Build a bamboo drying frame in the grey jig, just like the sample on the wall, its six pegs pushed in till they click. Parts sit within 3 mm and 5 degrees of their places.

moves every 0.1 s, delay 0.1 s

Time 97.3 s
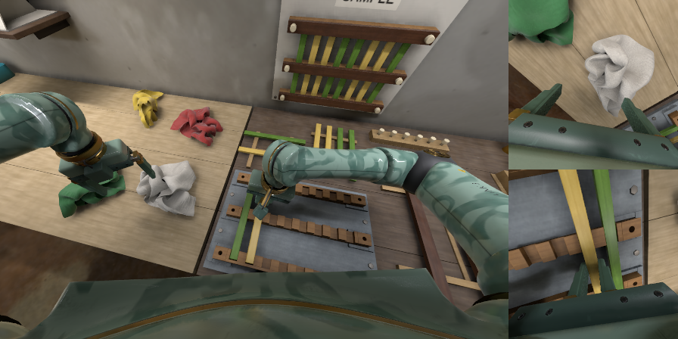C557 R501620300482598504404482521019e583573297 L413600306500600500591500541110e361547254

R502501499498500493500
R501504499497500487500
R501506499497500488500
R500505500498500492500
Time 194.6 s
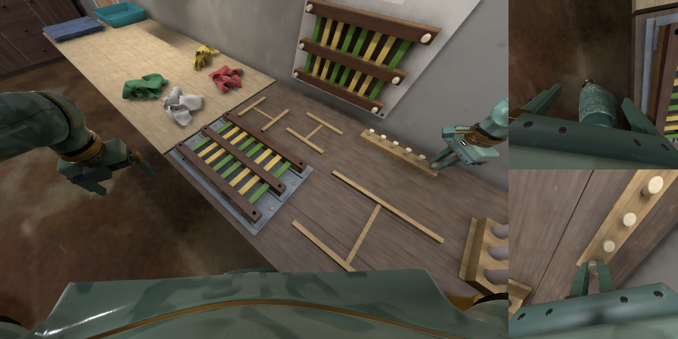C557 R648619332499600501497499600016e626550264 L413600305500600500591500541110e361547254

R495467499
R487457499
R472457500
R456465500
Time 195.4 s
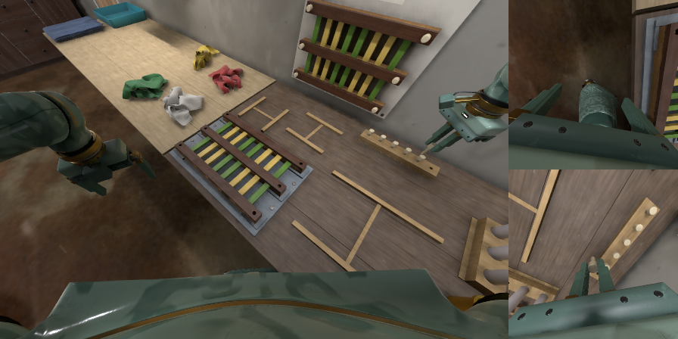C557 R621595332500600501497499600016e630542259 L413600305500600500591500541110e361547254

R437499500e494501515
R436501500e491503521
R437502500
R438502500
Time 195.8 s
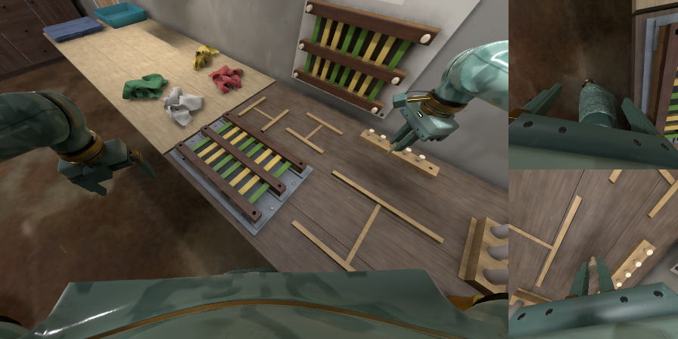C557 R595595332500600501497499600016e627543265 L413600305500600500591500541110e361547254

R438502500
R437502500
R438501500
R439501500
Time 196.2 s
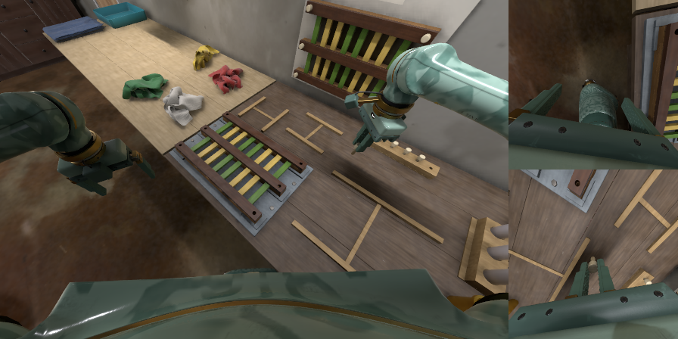C557 R568596332500600501497499600016e620546278 L413600305500600500591500541110e361547254

R440502500
R442505499
R451509499
R463514500500500501500
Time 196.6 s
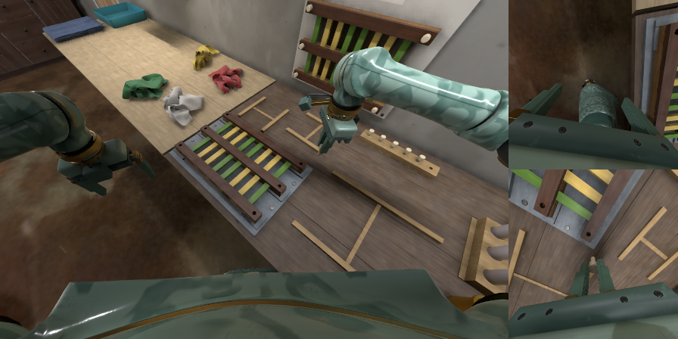C557 R542597332500600501497499600016e606547293 L413600305500600500591500541110e361547254

R479517500
R491517499
R497511499
R499505500
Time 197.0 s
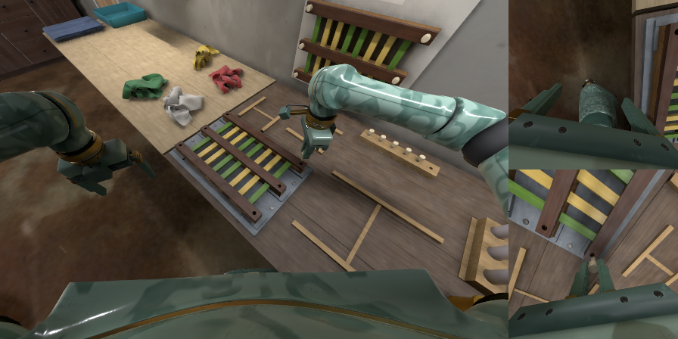C557 R534605332500600500497500600016e598552297 L413600305500600500591500541110e361547254

R500502500
hold
hold
hold
hold
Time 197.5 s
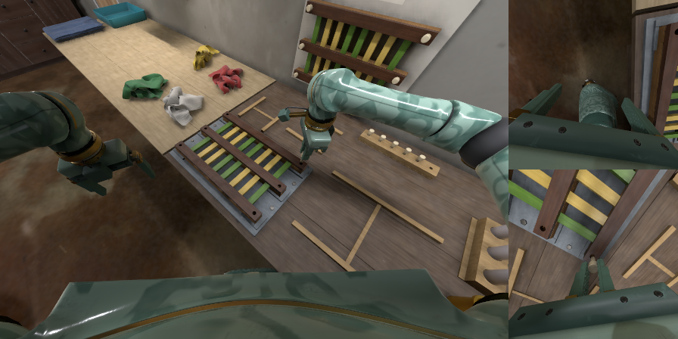C557 R534605332500600501497499600016e598553297 L413600305500600500591500541110e361547254

R501503499
R501506498500500499500
R500507498
R500507499
R500507499
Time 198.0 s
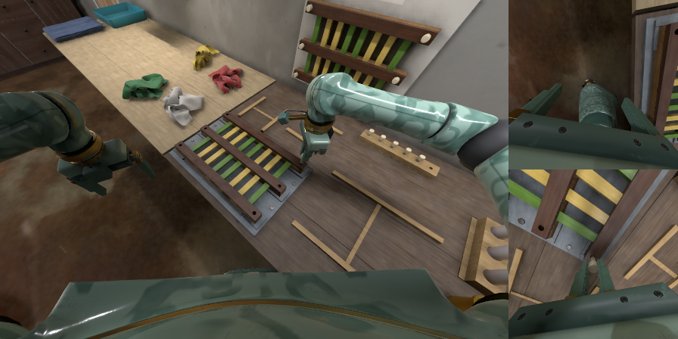C557 R534607332500600500497500600016e598554297 L413600305500600500591500541110e361547254

R501506500
hold
hold
hold
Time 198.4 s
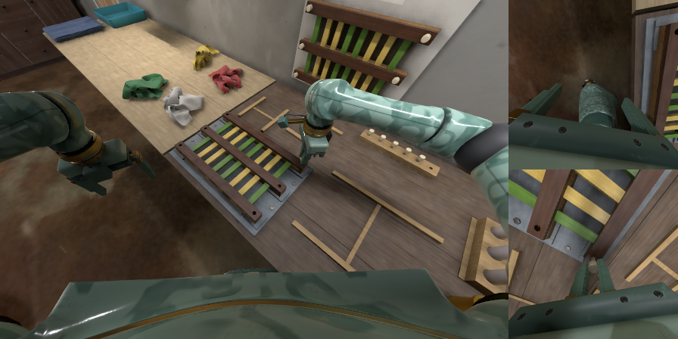C557 R534610332500600500497500600016e598555297 L413600305500600500591500541110e361547254

R500502500
R500505500
R500507500
R500507500
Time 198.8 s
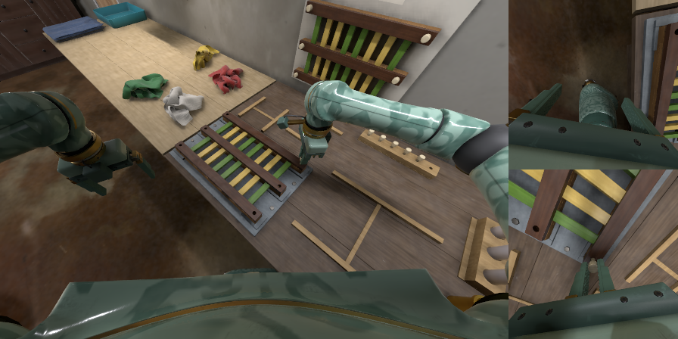C557 R534611332500600500497500600016e598556297 L413600305500600500591500541110e361547254

R501505500
R501503500500500500510
hold
hold
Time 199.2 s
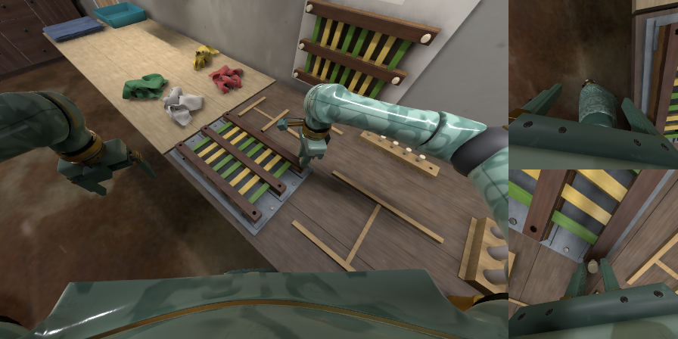C557 R534613332500600500497500600026e598557296 L413600305500600500591500541110e361547254

hold
R500497499
R500489499
R500482500500500501500
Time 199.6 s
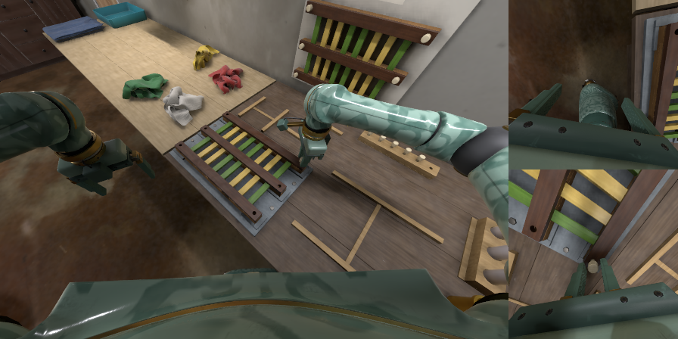C557 R534612332500600500497500600026e598557296 L413600305500600500591500541110e361547254

R500486500
hold
R500499499
R500499499500500500481
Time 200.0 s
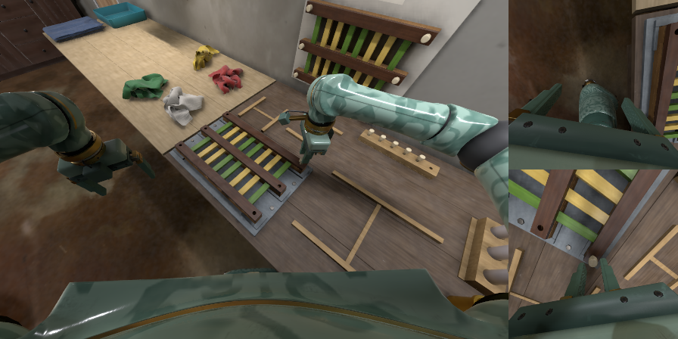C557 R534608332499600500497500600026e599554297 L413600305500600500591500541110e361547254

hold
R500500500
hold
hold
R500503500
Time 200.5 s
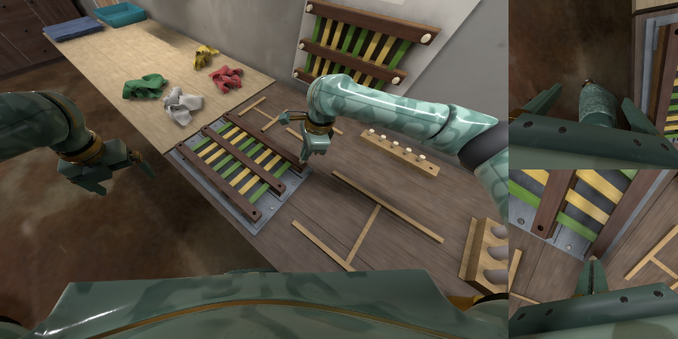C557 R534608332499600500497500600005e599554297 L413600305500600500591500541110e361547254

R500507499
R500509499
R500509500
R500511500
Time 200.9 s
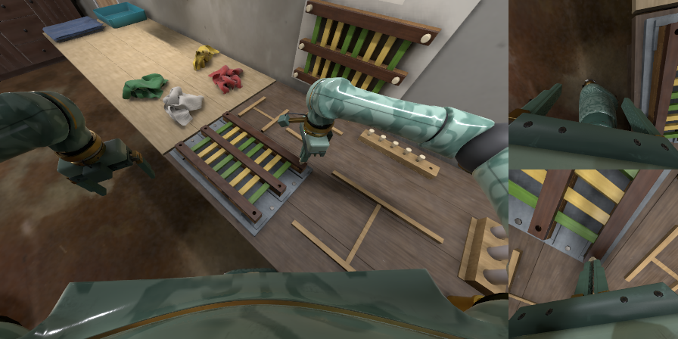C557 R534610332499600500497500600005e598555297 L413600305500600500591500541110e361547254

R500513500
R500514500
R500513499
R500511499
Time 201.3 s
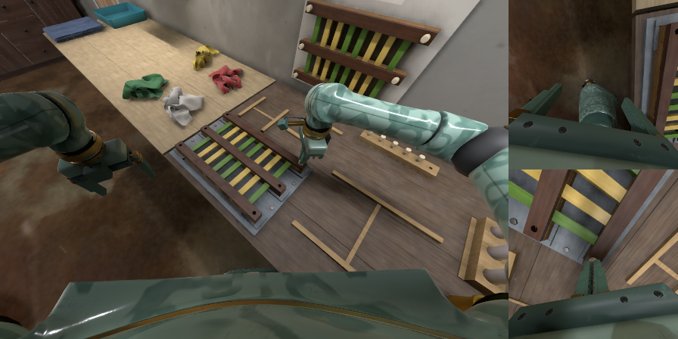C557 R534613332499600500497500600005e598557296 L413600305500600500591500541110e361547254

hold
hold
R500503500
R501494500
R507477500
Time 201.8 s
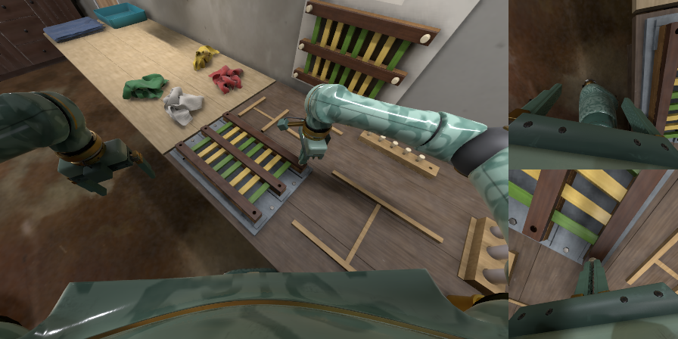C557 R534613332500600500497500600005e598557296 L413600305500600500591500541110e361547254

R517463500501500500504e514481495
R536472502
R553490504500500500504
R561500504
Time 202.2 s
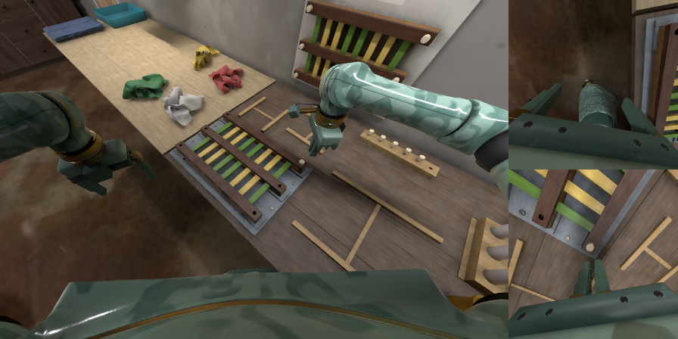C557 R542602333500600501497499600008e604551294 L413600305500600500591500541110e361547254

R561503504500500500504
R561503504
R562503504500500499504
R561504504
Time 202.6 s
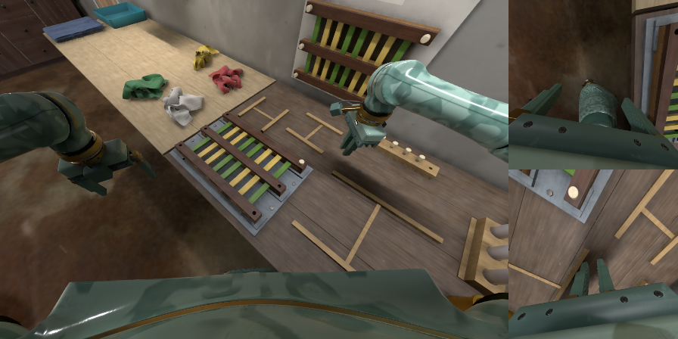C557 R569603335499600501497499600016e618550280 L413600305500600500591500541110e361547254

R561504504500500499503
R561503504
R561503503500500500504
R560503504
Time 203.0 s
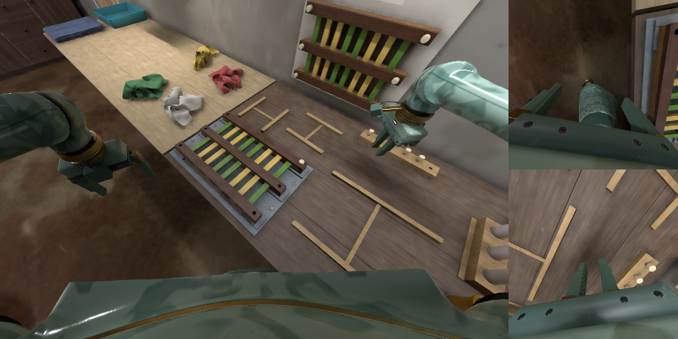C557 R595605337499600501497499600023e624548269 L413600305500600500591500541110e361547254

R560504504500500499503
R559504504
R556503504
R549503503
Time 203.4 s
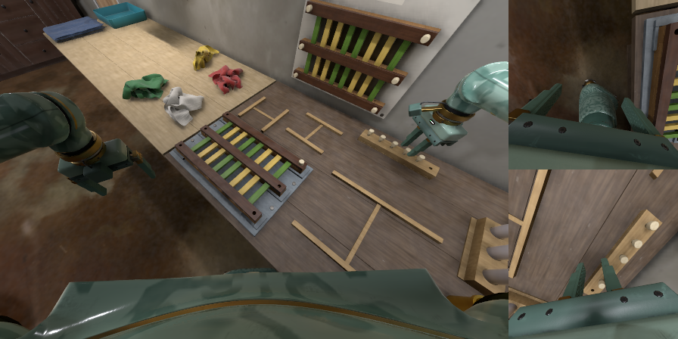C557 R621606339499600500497499600030e626547266 L413600305500600500591500541110e361547254

R540504503500500500503
R526509502
R514512502
R505509501501500499500
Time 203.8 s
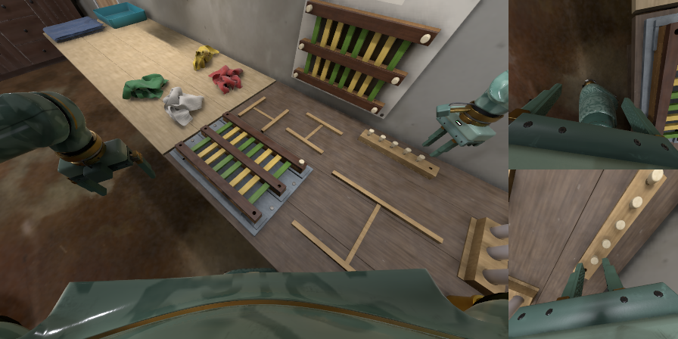C557 R639609340498600500497500600033e625549268 L413600305500600500591500541110e361547254

R501504501
hold
hold
hold
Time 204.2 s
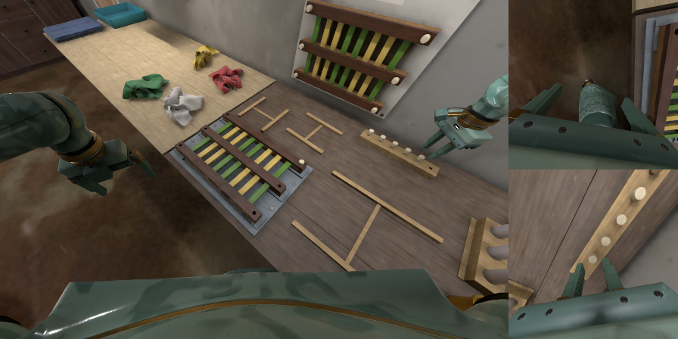C557 R641612340499600501497499600033e624550269 L413600305500600500591500541110e361547254

hold
R500500499
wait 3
R500507499
R500514499
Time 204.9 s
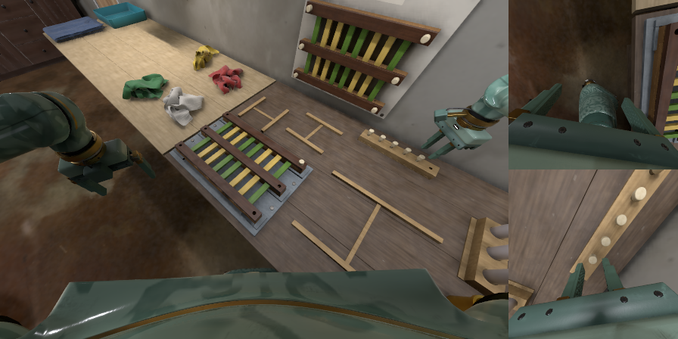C557 R640612340499600501497499600033e624550269 L413600305500600500591500541110e361547254

R500517499
R500516500
R500511500
R500505500
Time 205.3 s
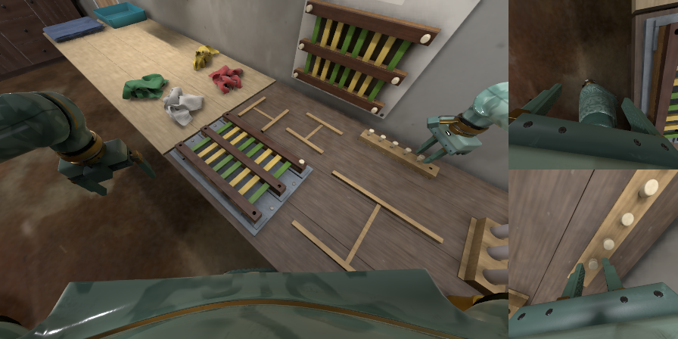C557 R640619340499600501497499600033e623552270 L413600305500600500591500541110e361547254

hold
hold
R500500499500500500467
hold
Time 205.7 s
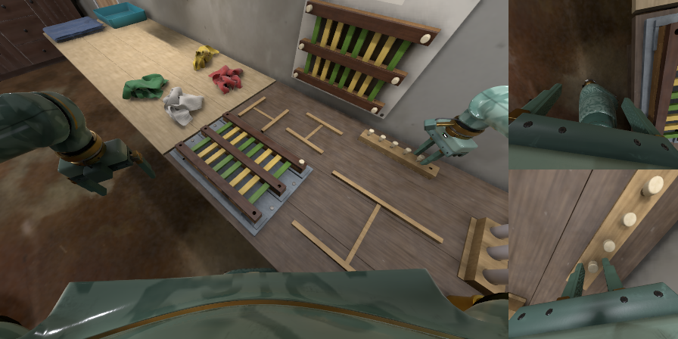C557 R640620340499600501497499600033e623553270 L413600305500600500591500541110e361547254

hold
hold
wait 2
R500492500
R499482500
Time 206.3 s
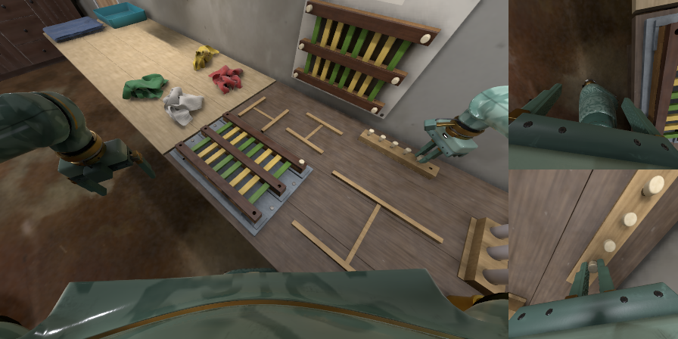C557 R640620340499600501497499600016e623553270 L413600305500600500591500541110e361547254

R495467499
R487456497
R472456493
R457464490
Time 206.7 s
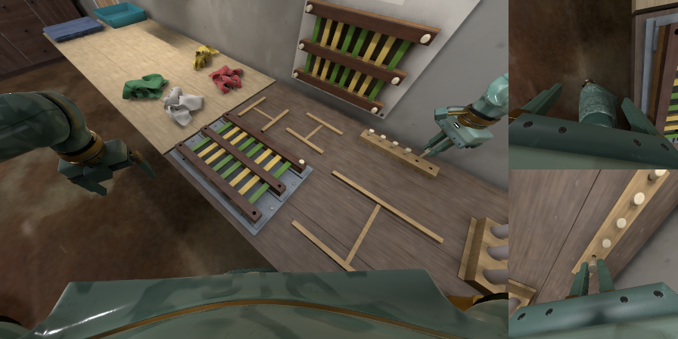C557 R639610340499600501497499600016e625548267 L413600305500600500591500541110e361547254

R447475488
R442485486
R439492486
R439496486
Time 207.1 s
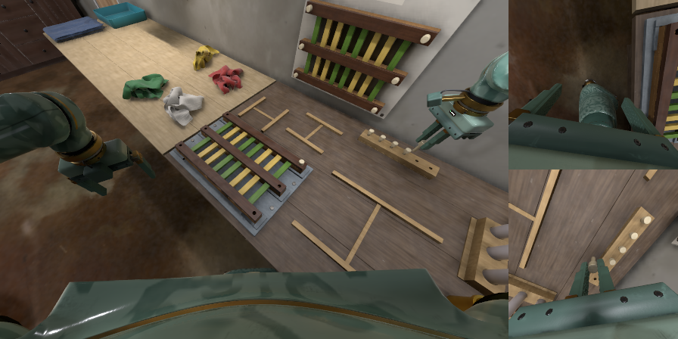C557 R617596335500600502497498600016e628544262 L413600305500600500591500541110e361547254

R438499486e497500508
R438501486e494501514
R438501486e491503519
R438502485
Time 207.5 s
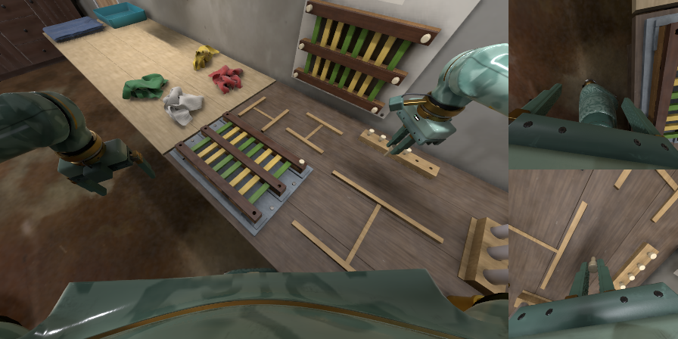C557 R591595329500600501497499600016e627544265 L413600305500600500591500541110e361547254

R439502486
R438502486
R438501486
R439501486
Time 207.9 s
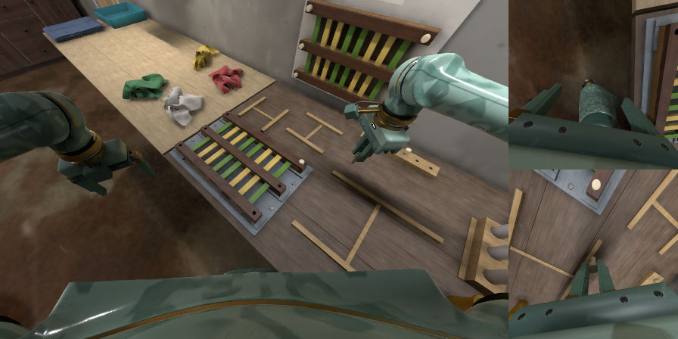C557 R564596323500600501497499600016e621546276 L413600305500600500591500541110e361547254

R439501486
R439501486
R440502486
R444504487
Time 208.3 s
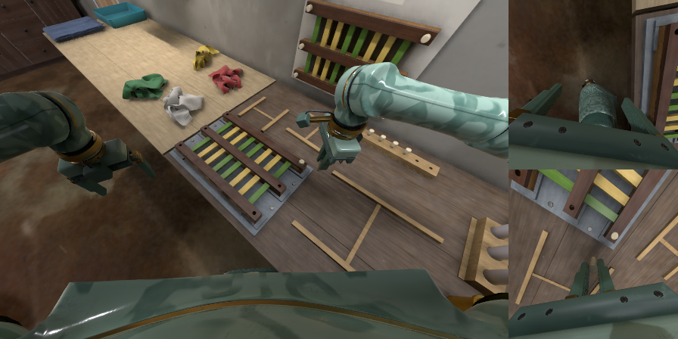C557 R538596317500600501497499600016e607547292 L413600305500600500591500541110e361547254

R452509489
R462514491e468514515
R477517494
R490517497
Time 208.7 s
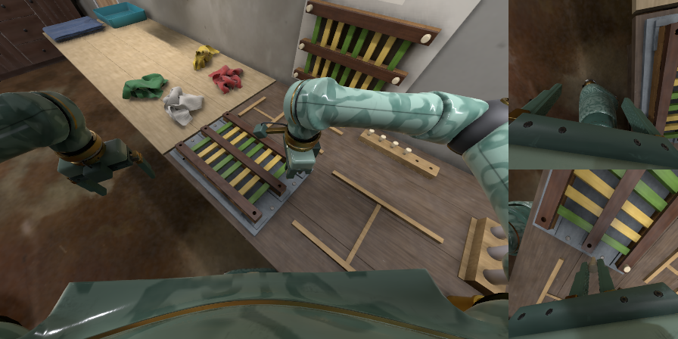C557 R517600312500600501497499600016e590550303 L413600305500600500591500541110e361547254

R498512499
R500506500
hold
hold
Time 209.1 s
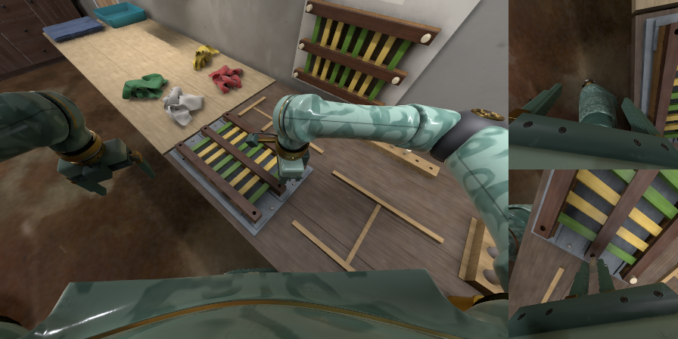C557 R515605311500600500497500600016e587554303 L413600305500600500591500541110e361547254

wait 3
R500503499500500499500
R499507498
R499508499500500499500
R500507499
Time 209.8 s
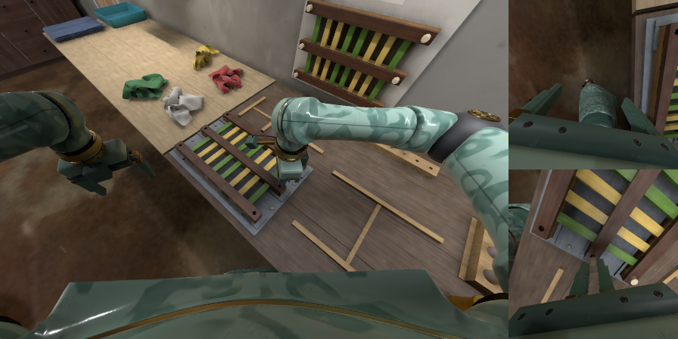C557 R515606311501600501497499600016e587555303 L413600305500600500591500541110e361547254

R501507499
R501506500
R501503500
hold
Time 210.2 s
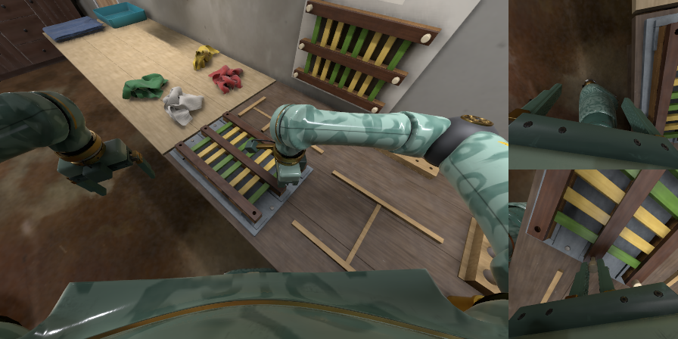C557 R515610311501600500497500600016e586557303 L413600305500600500591500541110e361547254

hold
R500503499
R501506500
R501507500
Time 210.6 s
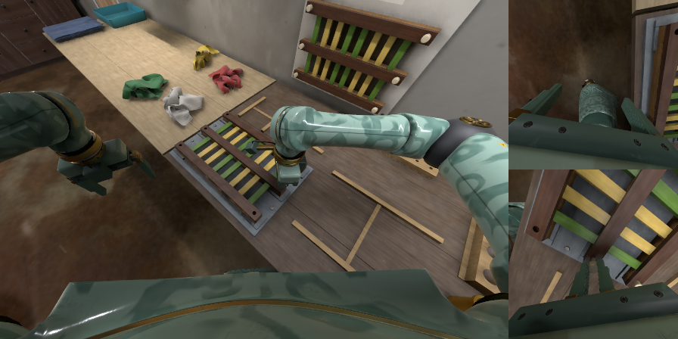C557 R515611311501600501497500600016e586558302 L413600305500600500591500541110e361547254

R501507500
R501505500
R501503500500500499511
hold
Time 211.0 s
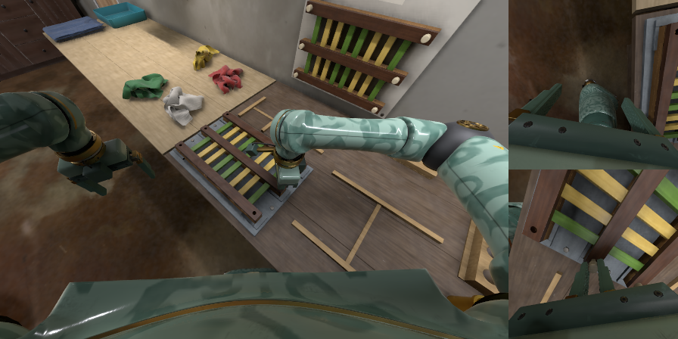C557 R515613311501600500497500600017e587559302 L413600305500600500591500541110e361547254

hold
hold
R500497500
R499489500500500502500
R499481500
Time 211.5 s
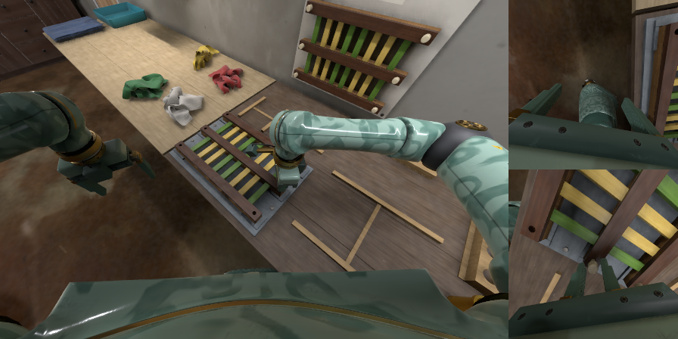C557 R515613311502600500497500600027e586559302 L413600305500600500591500541110e361547254

R500486499500500501500
hold
hold
R500500500500500500480
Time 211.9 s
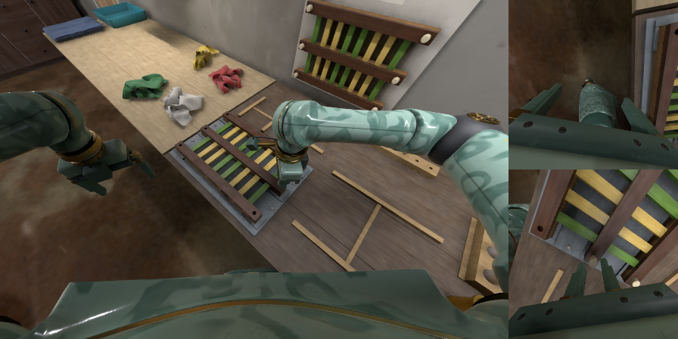C557 R515608311500600500497500600027e587556303 L413600305500600500591500541110e361547254

hold
hold
hold
hold
R500503499
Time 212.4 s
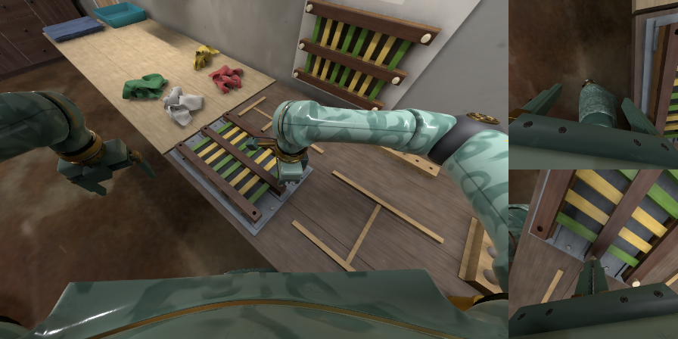C557 R515608311500600500497500600005e587556303 L413600305500600500591500541110e361547254

R500507499
R501509500
R501509500
R500512500
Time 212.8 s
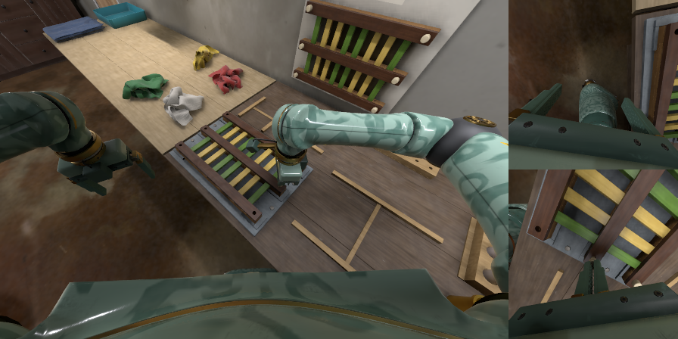C557 R515610311500600500497500600005e587557302 L413600305500600500591500541110e361547254

R500515500e500514495
R500516500
R501514500
R501511500
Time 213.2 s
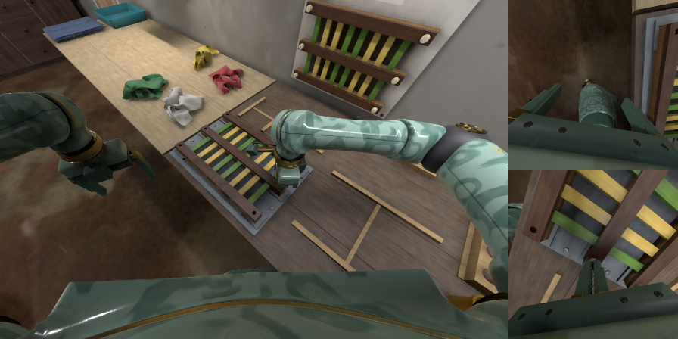C557 R515613311500600501497499600005e587560302 L413600306500600500591500541110e361547254

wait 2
R500511500500500500500
hold
R500510500
R500503500
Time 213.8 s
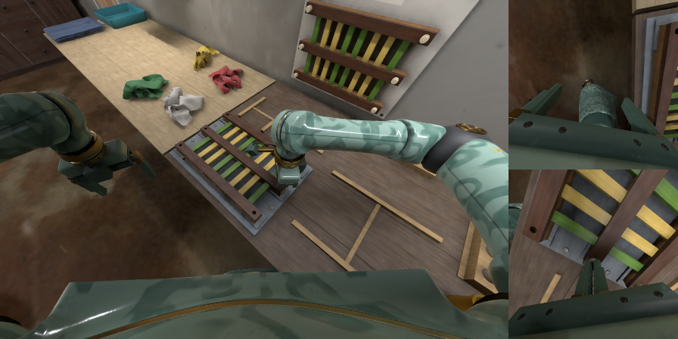C557 R515613312500600501497499600005e587561302 L413600306500600500591500541110e361547255

R502493500
R508476503
R518463505500500500504
R536473510500500500500
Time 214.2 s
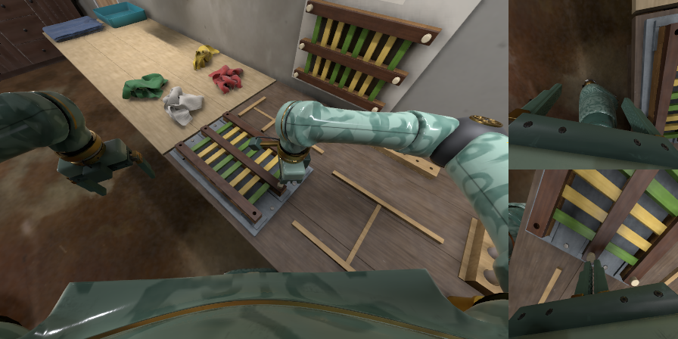C557 R517606312500600501497499600005e589557302 L413600305500600500591500541110e361547254

R552490516500500500504
R560500518e544502468
R561503518500500500503
R560504518
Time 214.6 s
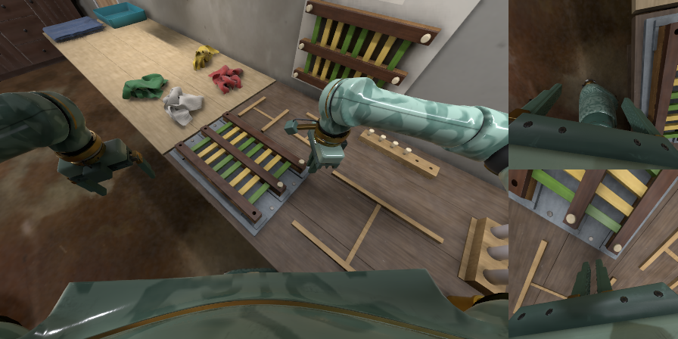C557 R539602319499600500497500600015e604552293 L413600305500600500591500541110e361547254

R560503519500500499503
R560503519
R560503518500500499503
R560503518
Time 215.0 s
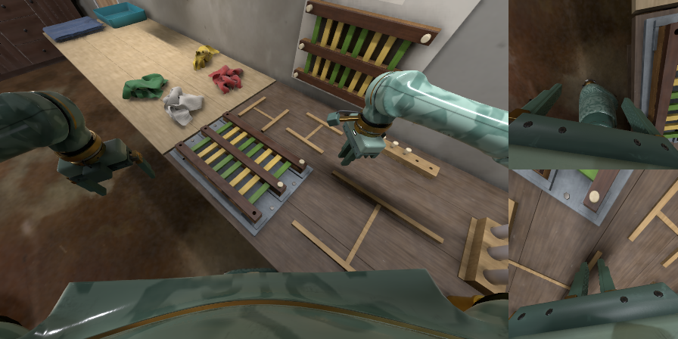C557 R565604327499600500497500600021e618551279 L413600305500600500591500541110e361547254

R559503518501500500503
R559503518
R559503518500500499504
R559503518500500499500
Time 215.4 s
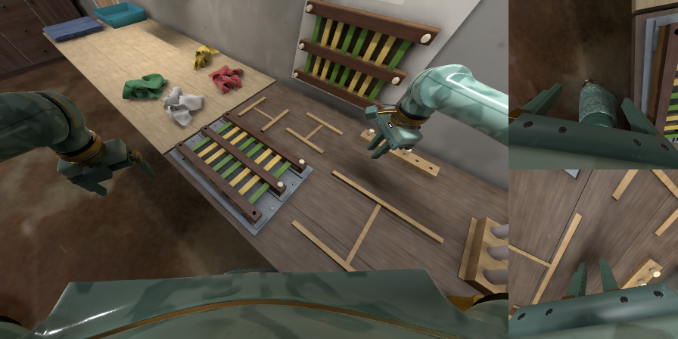C557 R591605335499600500497499600028e624549270 L413600305500600500591500541110e361547254

R559503518501500499503
R558503518
R556503518
R548503516
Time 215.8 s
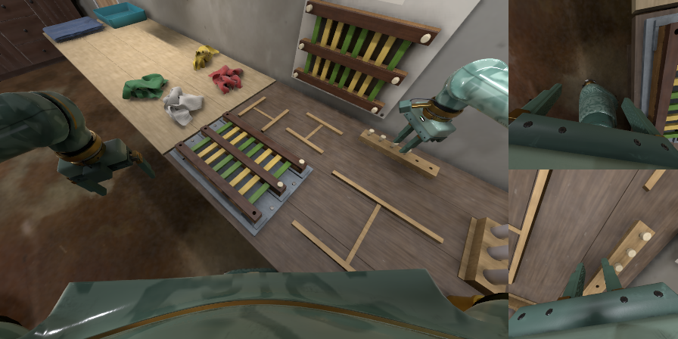C557 R617606343499600501497499600031e624549269 L413600305500600500591500541110e361547254

R539504513
R526507509
R514511505500500500503
R505510503
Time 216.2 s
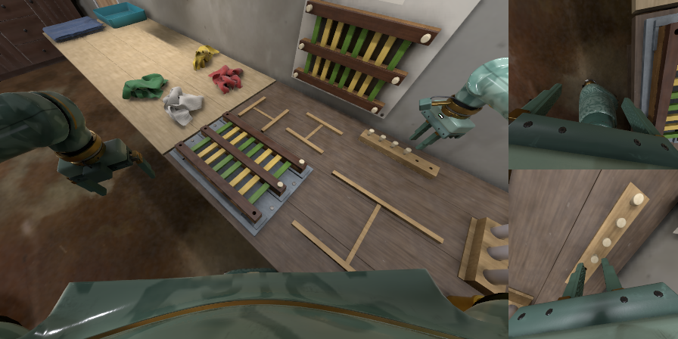C557 R632609347499600501497499600031e621550275 L413600305500600500591500541110e361547254

R501505502
hold
R499500500
hold
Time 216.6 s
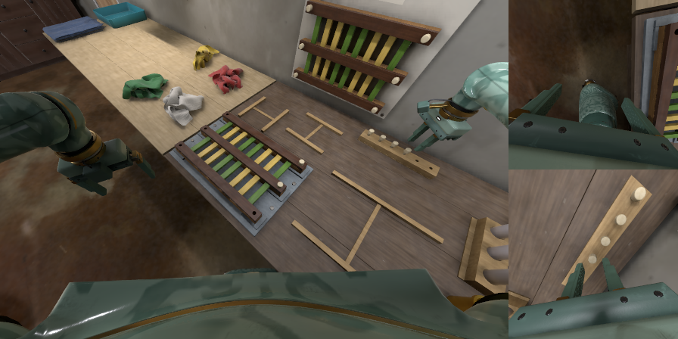C557 R633611348499600501497499600034e619552276 L413600305500600500591500541110e361547254

hold
hold
R500507499
R499514499
R499517499
